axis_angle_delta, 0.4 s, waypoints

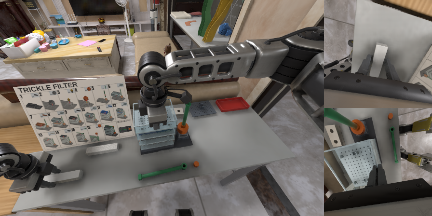R 356 12 969, 0 0 -100, -99 -16 0, 3. L 243 413 790, 0 0 -100, 99 16 0, 39. Base. Camera 119 -2 1314, 67 -2 -74, -3 -100 0

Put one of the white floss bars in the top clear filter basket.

right position: -0.1 0.0 -0.1; rotation: -0.08 0.62 0.78 0.4; gripper: 0.0
left position: 0.0 0.0 0.0; rotation: 0.44 -0.75 -0.49 0.6; gripper: 0.0
base: 0.0 0.0 0.0
